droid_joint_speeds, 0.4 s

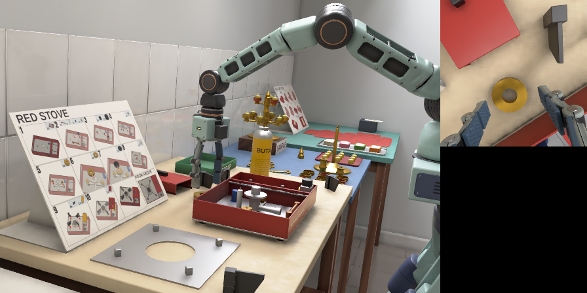R joints -26 58 -27 71 28 57 15, 637 118 876, 0 1 -100, -34 -94 -1, 75. Torso joints 383. Base. Camera 110 1331 1236, 37 -91 -19, -92 -39 8

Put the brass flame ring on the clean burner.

[-0.01, 0.09, 0.02, -0.06, 0.00, -0.04, 0.02, 0.46, 0.000, 0.000, 0.000, 0.000]
